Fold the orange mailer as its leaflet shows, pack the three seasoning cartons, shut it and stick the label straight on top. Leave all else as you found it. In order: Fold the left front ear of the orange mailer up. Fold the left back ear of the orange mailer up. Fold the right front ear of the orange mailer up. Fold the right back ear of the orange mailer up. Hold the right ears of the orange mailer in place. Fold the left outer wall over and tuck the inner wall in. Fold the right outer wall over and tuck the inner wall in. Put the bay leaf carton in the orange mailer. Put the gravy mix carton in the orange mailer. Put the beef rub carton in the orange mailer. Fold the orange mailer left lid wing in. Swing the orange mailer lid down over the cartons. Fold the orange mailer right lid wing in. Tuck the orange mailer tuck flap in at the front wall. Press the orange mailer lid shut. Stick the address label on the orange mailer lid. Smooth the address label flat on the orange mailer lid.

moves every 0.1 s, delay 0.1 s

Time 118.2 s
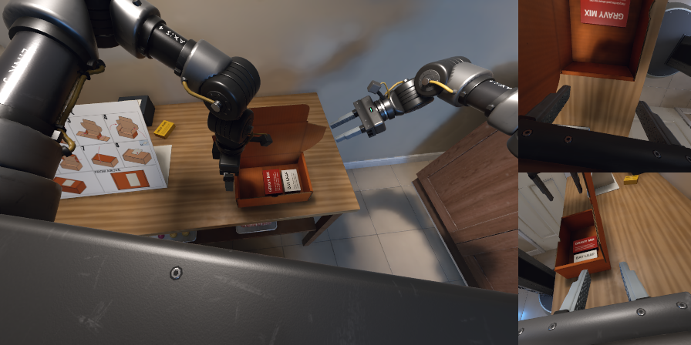C561 R555629362420559491490502600046e617563307 L473633329488599503496502400102e433531344 E508560

L442486503500505505500e452485493
L450491521500505505500e457490492
L461496538500505505497e465495493
L474501552500505505497e480499495
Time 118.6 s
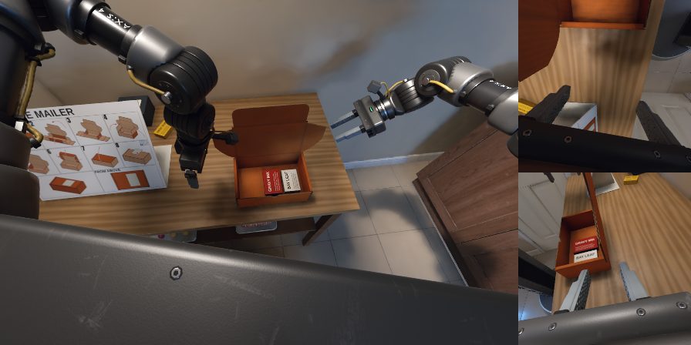C561 R555629363420559491490502600046e617563307 L450628333482598504489502401102e413525341 E508560

L484504558501505505500
L489506561502504504500
L490506560501504504500
L489506560501504504500
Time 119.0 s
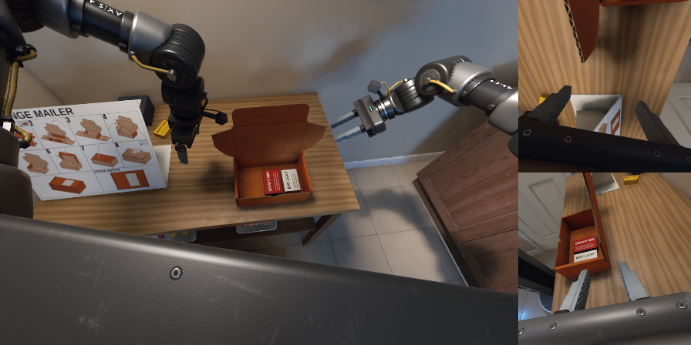C561 R554628362420559491490502600046e617563307 L443629354477597506483502401099e411527341 E508560

L489507559501505504500e518509506
L485510557502505504500e519510506
L478514554502505504500
L469520547502505504500e504525505
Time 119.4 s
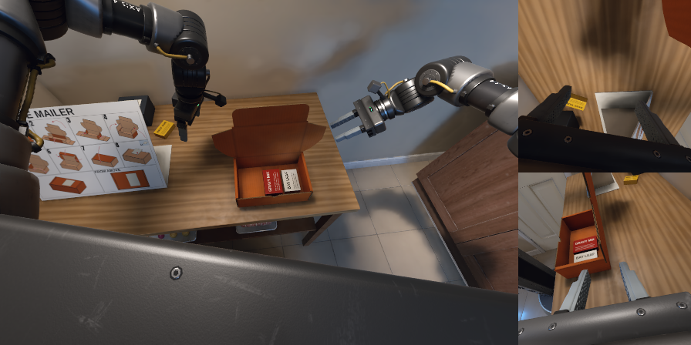C561 R555628363420559491490502600046e617563307 L439631373472596507478501402099e416530342 E508560

L461524538502505504497e493530503
L455528529501505504500e485534501
L451529524501504504500e480538499
L451530521501504504500e481539498
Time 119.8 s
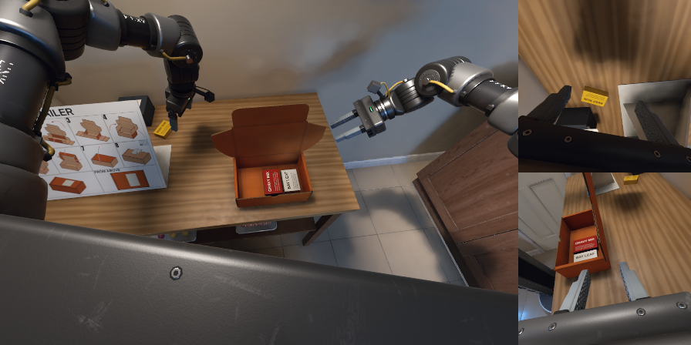C561 R554629362420559491490502600046e617563307 L425640389468594510472501404098e415540344 E508560

L451531520502504504500e483538497
L451531520502505504500e486538496
L454529519502504504500e490536494
L468519512501503503500
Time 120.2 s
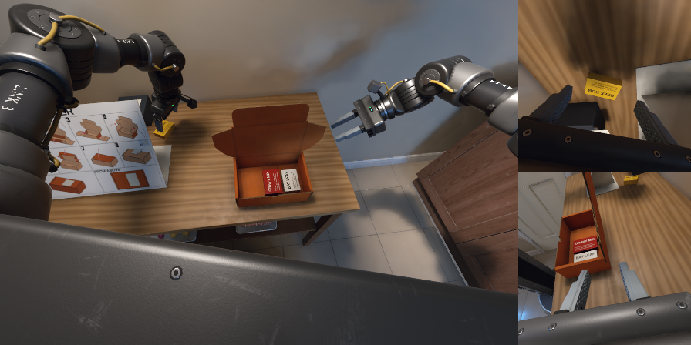C561 R555628362420559491490502600046e617563307 L404652398463592513466500406096e408557342 E508560

L486509505
L499501501
hold
hold
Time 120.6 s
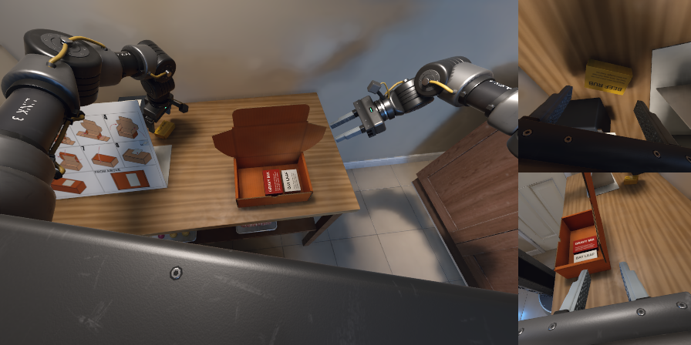C561 R555629362420559491490502600046e617563307 L398656400462591514464499407096e407560341 E508560

hold
hold
L501501500
hold
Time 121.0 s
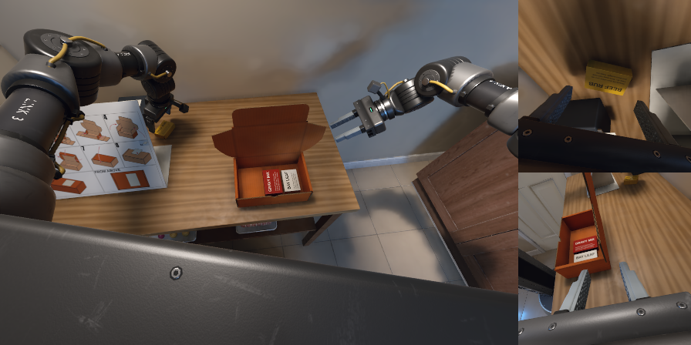C561 R555629362420559491490502600046e617563307 L398656400462591514464500407096e408560341 E508560

hold
hold
hold
L500511500500500500496
L500522499
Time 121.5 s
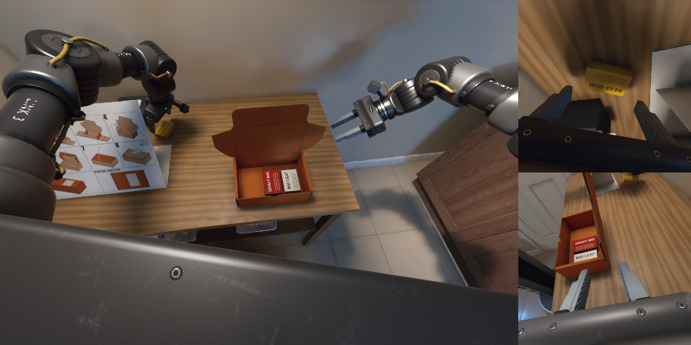C561 R555629362420559491490502600046e617563307 L398656400462591514464500407096e408560341 E508560

L500531498500500500496
L499529499
L499520499
hold
